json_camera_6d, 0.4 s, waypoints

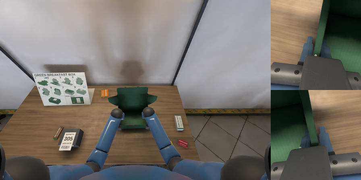R 107 223 915, 10 34 93, 99 -10 -7, 19. L -139 229 905, -10 34 93, 99 3 10, 17. Base. Camera 881, 0 -62 -79
{"right": {"position": [0.107, 0.223, 0.915], "rotation": [-0.067, -0.934, 0.352, 0.993, -0.097, -0.069], "gripper": 0.019}, "left": {"position": [-0.139, 0.229, 0.905], "rotation": [-0.007, -0.939, 0.343, 0.995, 0.028, 0.098], "gripper": 0.017}, "base": [0.000, 0.000, 0.000]}

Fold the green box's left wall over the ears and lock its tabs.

{"right": {"position": [0.109, 0.226, 0.918], "rotation": [-0.069, -0.936, 0.345, 0.992, -0.101, -0.077], "gripper": 0.018}, "left": {"position": [-0.140, 0.241, 0.920], "rotation": [0.000, -0.939, 0.344, 0.992, 0.042, 0.116], "gripper": 0.017}, "base": [0.000, 0.000, 0.000]}
